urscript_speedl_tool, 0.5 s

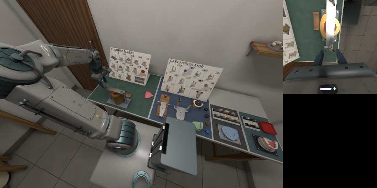R -279 518 481, -1 100 0, -21 0 -98, 42. Base. Head -74 54. Camera 734, 0 80 59, 100 0 0

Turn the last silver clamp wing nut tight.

speedl(in_tool([0.052, 0.067, -0.140, -0.02, 0.00, 0.00]), a=5)
rq_move(0)
set_base([0.000, 0.000, 0.000])
set_head([0.00, 0.00])
